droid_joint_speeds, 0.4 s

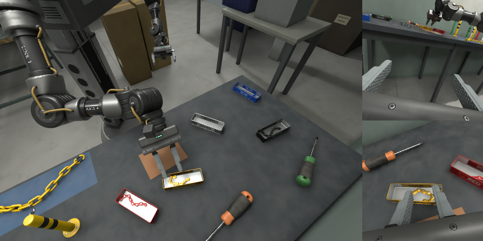R joints 17 37 -21 95 40 -79 -147, 573 -558 55, 46 -60 -65, -80 -61 0, 36. L joints 18 47 -86 103 18 21 -150, 340 93 -16, 38 -92 -7, -92 -38 0, 110. Torso joints 732. Camera 668 -718 507, -19 59 -78, 97 23 -6

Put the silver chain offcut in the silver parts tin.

[-0.29, 0.15, -0.08, 0.72, -0.03, -0.21, -0.08, 0.67, 0.00, 0.00, 0.00, 0.00, 0.00, 0.00, 0.00, 0.00, 0.000]
